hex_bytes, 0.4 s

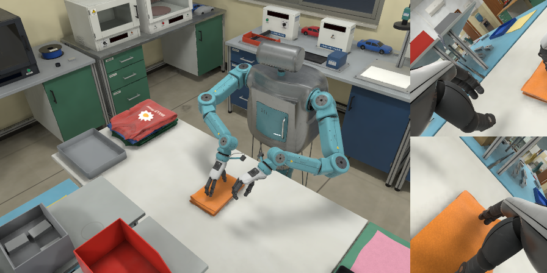R 9 1157 1138, -1 100 0, -64 -1 -77, 96, tips 15 -12 123, 21 105 124, 4 106 125. L 105 1061 995, -30 94 -17, 82 34 46, 41, tips 15 -19 124, 21 -74 125, 4 -75 125. Base. Camera 1204, -3 60 80, 100 4 0

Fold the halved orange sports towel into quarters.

8017FB84E8168107FF000800800800800800800800800800800800800800800800945800800800800800800800800800800800800
